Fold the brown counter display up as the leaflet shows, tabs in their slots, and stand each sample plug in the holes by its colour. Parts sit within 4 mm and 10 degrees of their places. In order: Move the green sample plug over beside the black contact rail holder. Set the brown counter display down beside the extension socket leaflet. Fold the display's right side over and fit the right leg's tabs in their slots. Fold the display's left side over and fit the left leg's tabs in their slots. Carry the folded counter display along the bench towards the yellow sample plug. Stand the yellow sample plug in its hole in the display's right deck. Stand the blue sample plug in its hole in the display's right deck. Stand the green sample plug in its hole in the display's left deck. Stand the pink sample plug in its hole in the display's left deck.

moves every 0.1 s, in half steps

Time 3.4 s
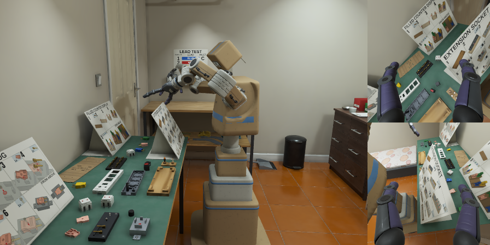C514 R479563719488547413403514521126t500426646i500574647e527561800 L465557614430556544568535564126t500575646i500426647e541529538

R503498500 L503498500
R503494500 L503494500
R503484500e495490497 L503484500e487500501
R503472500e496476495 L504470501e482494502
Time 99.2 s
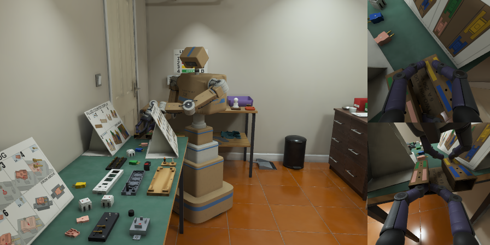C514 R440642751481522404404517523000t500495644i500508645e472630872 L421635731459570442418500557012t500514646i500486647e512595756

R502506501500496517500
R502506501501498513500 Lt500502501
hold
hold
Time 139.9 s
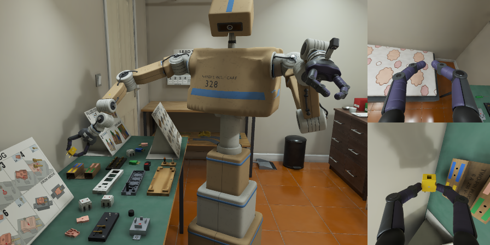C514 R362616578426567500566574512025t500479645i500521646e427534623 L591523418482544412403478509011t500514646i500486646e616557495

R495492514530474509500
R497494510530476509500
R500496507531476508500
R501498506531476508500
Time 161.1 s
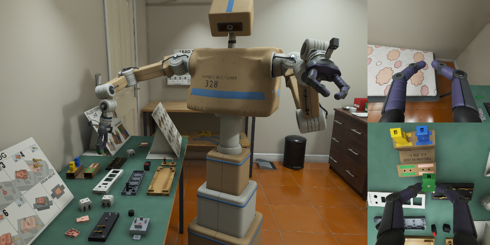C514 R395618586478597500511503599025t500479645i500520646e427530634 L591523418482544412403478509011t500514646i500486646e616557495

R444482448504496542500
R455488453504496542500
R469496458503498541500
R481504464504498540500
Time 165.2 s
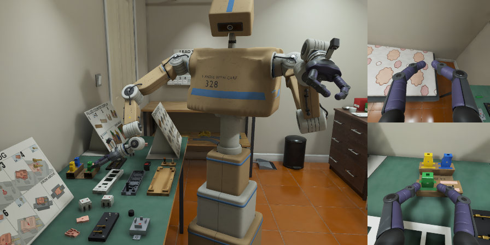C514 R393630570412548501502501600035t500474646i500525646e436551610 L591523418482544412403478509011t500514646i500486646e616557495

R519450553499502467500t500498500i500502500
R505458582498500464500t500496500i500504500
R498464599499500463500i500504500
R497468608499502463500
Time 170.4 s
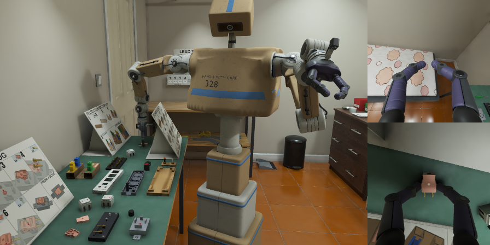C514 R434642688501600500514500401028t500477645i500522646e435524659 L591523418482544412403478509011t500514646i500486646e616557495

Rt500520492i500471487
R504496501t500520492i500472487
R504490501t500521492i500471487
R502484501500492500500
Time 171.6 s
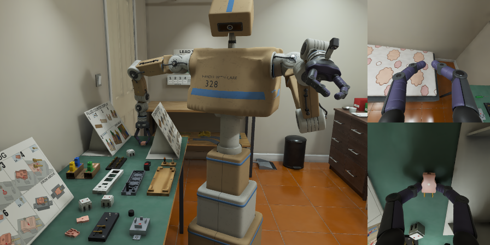C514 R435640687501600500600499501025t500479645i500520646e435522660 L591523418482544412403478509011t500514646i500486646e616557495

R502496501500386500500
R502496501500386500500
R503498500499386502500
R503498500499384502500
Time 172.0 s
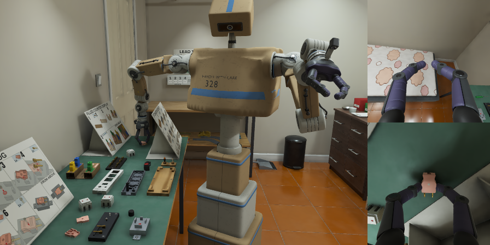C514 R434640687500600500567500574025t500479645i500520646e435521660 L591523418482544412403478509011t500514646i500486646e616557495

R503498502500386500500
R502498501502396501500
R502502501500430500500
R503506500500472500500t500515494i500477491
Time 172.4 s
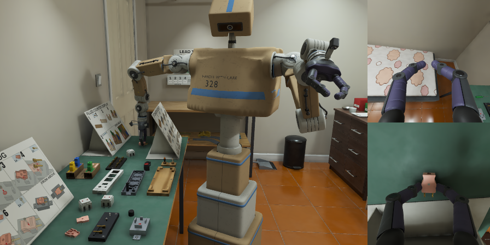C514 R434641688500600500513500599025t500479645i500520646e435522660 L591523418482544412403478509011t500514646i500486646e616557495

R502504501t500505498i500492498
Rt500499500i500501500
R502496501499500492500t500497500i500503500
R500496500497500483500t500496500i500504500
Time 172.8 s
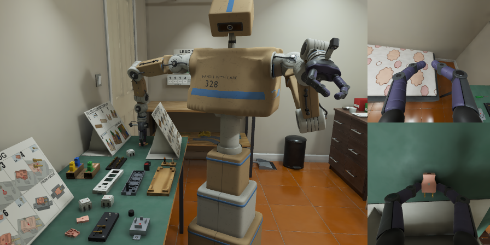C514 R434641688504600500513500599030t500476645i500523646e435523659 L591523418482544412403478509011t500514646i500486646e616557495

R497496500496500475500
R497498500495500469500i500503500
R496498502496500468500t500498500
R498498503496500468500i500502500
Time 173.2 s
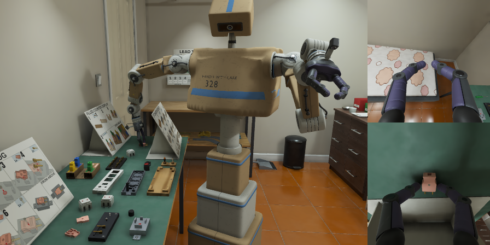C514 R434641688525597497513500599036t500473645i500526646e435527659 L591523418482544412403478509011t500514646i500486646e616557495

R499498502497500473500t500498501
R502498501498500479500
hold
Ri500501500
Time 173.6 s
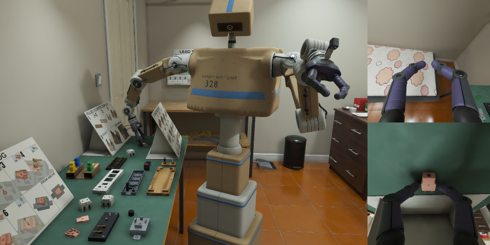C514 R434641688537593495513500599039t500472646i500527646e438535659 L591523418482544412403478509011t500514646i500486646e616557495

hold
R502496501
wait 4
R503498500
hold
R503498500
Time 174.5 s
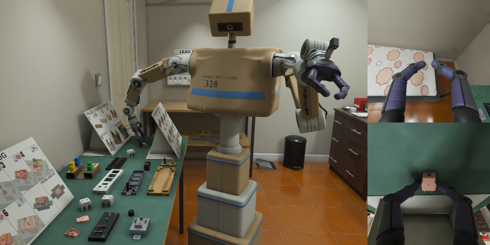C514 R434641688537593495513500599040t500472646i500528646e438535659 L591523418482544412403478509011t500514646i500486646e616557495

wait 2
R502498501
R500500503t500505500i500495501
Ri500490501
R503500502t500505500i500494500
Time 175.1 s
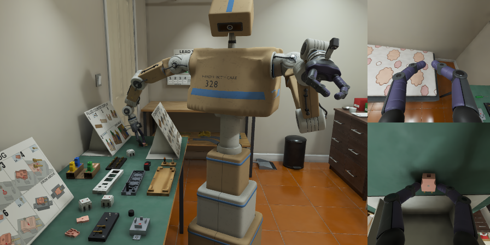C514 R434642688537593495513500599033t500475646i500524647e439536660 L591523418482544412403478509011t500514646i500486646e616557495

Rt500505500i500494500
Rt500504499i500494498
R503498500t500512495i500482493
R501496498t500519492i500471487
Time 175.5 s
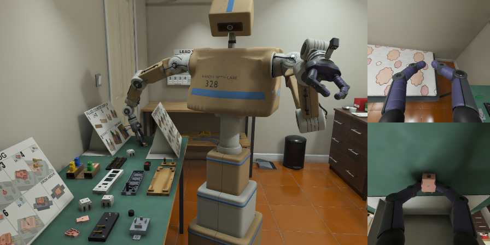C514 R434642688537593495513500599026t500478646i500520646e439536660 L591523418482544412403478509011t500514646i500486646e616557495

R496476495500498510500t500521491i500468485
R495454489501498520500
R496442478504500530500
R495444462503500534500e496374517 Le500500500
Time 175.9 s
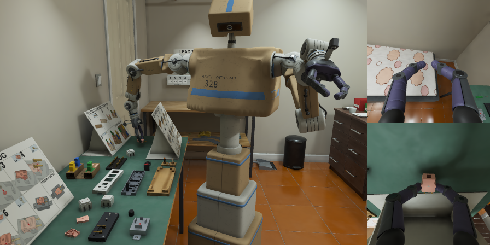C514 R432634684521598497512501599025t500479645i500520646e434519659 L591523418482544412403478509011t500514646i500486646e616557495

R489446440502498536500e506394512
R473448424503496537500
R466454407503498537500
R465460404502498536500
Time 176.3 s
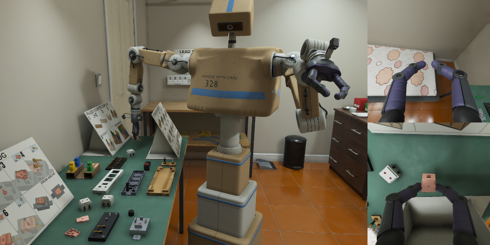C514 R425624668495600500510501599025t500479645i500520646e436500661 L591523418482544412403478509011t500514646i500486646e616557495

R463464400500498534500
R460468401501498533500
R460474401502498531500
R460478398501498533500
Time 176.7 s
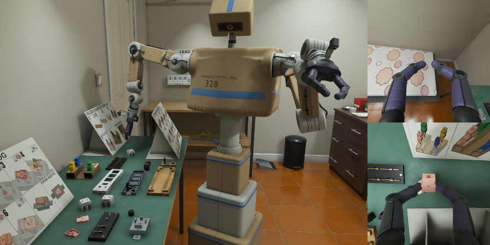C514 R416618647472596501508501600025t500479645i500520646e437495660 L591523418482544412403478509011t500514646i500486646e616557495

R460484398500500532500
R460488401501500530500
R459492399502498531500
R460494398502498531500
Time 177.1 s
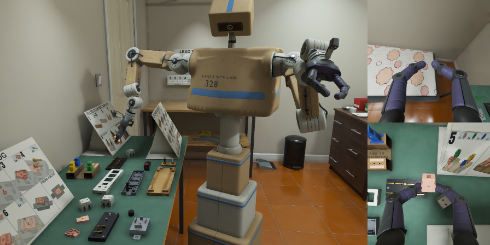C514 R406616626452588502507502600025t500479645i500520646e434504658 L591523418482544412403478509011t500514646i500486646e616557495

R458498397501498533500
R459502399503498534500
R460510398503498537500
R461516399503500537500
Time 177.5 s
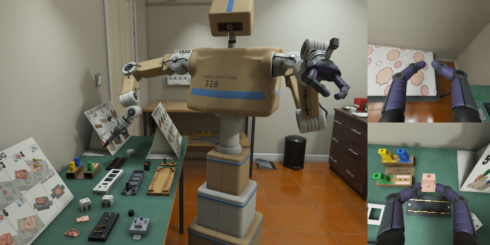C514 R397617605433574502505502600025t500479645i500520646e430524649 L591523418482544412403478509011t500514646i500486646e616557495

R464524408502500538500e498592423
R469530416504498540500e499570411
R476534434503498541500
R483532451503498541500
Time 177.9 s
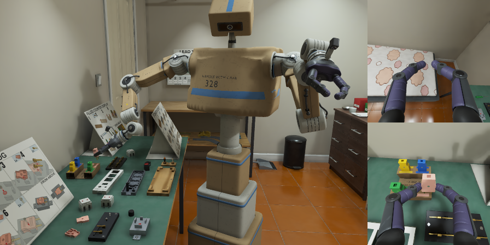C514 R390624588415553503504501600025t500479645i500520646e430540631 L591523418482544412403478509011t500514646i500486646e616557495

R486528468503496537500
R491522481504496530500
R497512493500498517500
hold
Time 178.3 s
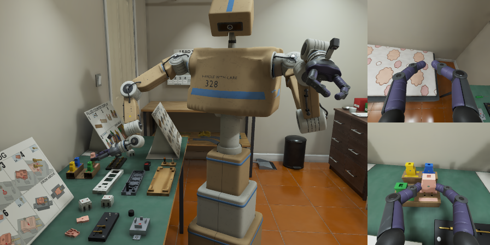C514 R388628584407537502503500600025t500479645i500520646e432547616 L591523418482544412403478509011t500514646i500486646e616557495

R502500504500500500500
hold
hold
R503500502500500497500
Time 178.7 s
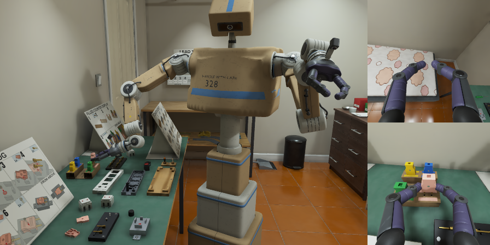C514 R388628584407538502503500600025t500479645i500520646e433547616 L591523418482544412403478509011t500514646i500486646e616557495

R503504502498500496500
R503504500500500497500
R503504500
R502502501
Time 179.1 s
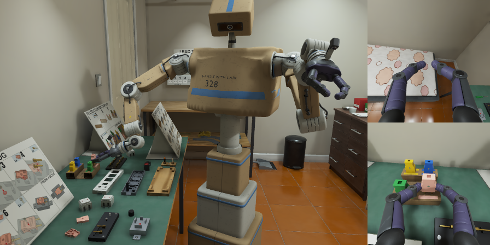C514 R388630584408539502503500600025t500479645i500520646e433548616 L591523418482544412403478509011t500514646i500486646e616557495

R501502506
R502500504
R503500500
R501502498
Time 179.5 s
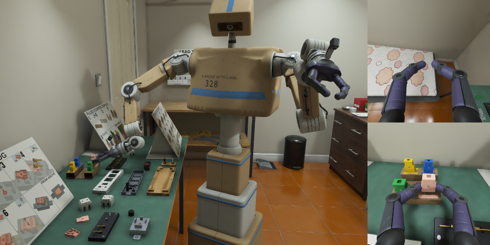C514 R388630584408539502503500600025t500479645i500520646e433548616 L591523418482544412403478509011t500514646i500486646e616557495

R502504501
hold
hold
hold
R502506501
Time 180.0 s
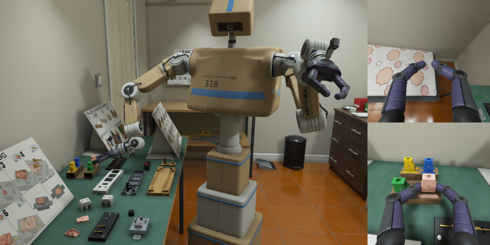C514 R388631585408539502503500600025t500479645i500520646e434549615 L591523418482544412403478509011t500514646i500486646e616557495

R502514501
R502512501
R502506501t500516494i500476490
R502500501t500505498i500491497
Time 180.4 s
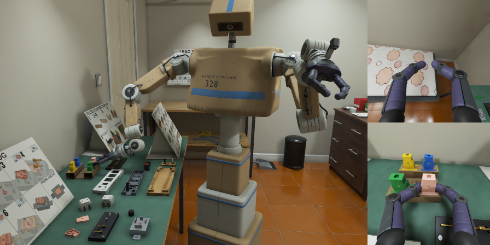C514 R388634585408539502503500600025t500478645i500520646e435551614 L591523418482544412403478509011t500514646i500486646e616557495

R502496501t500499500i500501500
Rt500497500i500503500
R503496500t500496500i500504500
R514490500i500503500
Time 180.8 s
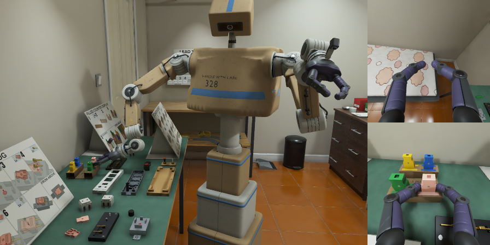C514 R388634584408539502503500600033t500474646i500524646e435551614 L591523418482544412403478509011t500514646i500486646e616557495

R529482501t500499500
R543466501t500499500i500503500
R549448500
R552426500
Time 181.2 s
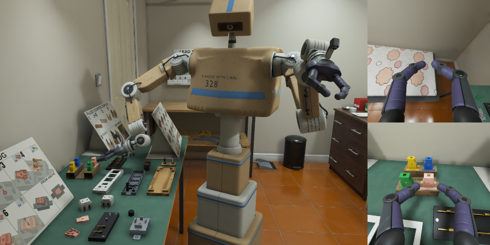C514 R397626584408540502503500600037t500473646i500526647e433548617 L591523418482544412403478509011t500514646i500486646e616557495

R550412502
R543414501
R533430502
R519460501
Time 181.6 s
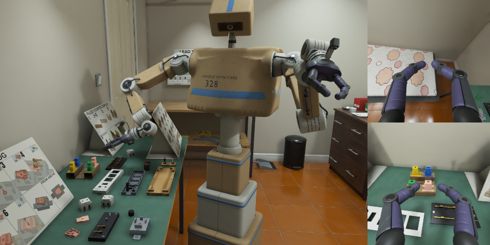C514 R405611584408540502502500600037t500473646i500527647e431544626 L591523418482544412403478509011t500514646i500486646e616557495

hold
hold
hold
hold
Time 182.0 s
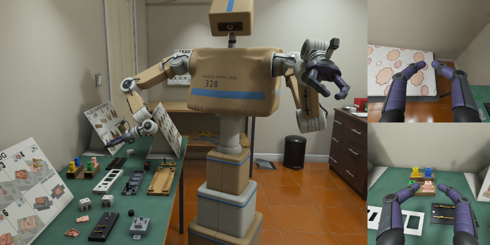C514 R405610584408539502503500600037t500473646i500527647e431544626 L591523418482544412403478509011t500514646i500486646e616557495

hold
hold
hold
hold
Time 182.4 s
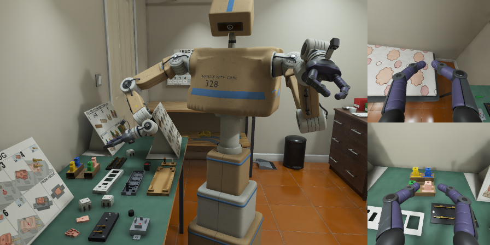C514 R405610584408539502503500600037t500473646i500527647e431544626 L591523418482544412403478509011t500514646i500486646e616557495

hold
hold
hold
hold
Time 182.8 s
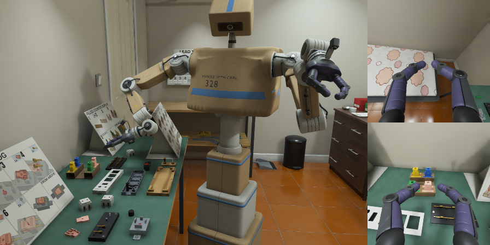C514 R405610584408539502503500600037t500473646i500527647e431544626 L591523418482544412403478509011t500514646i500486646e616557495

done
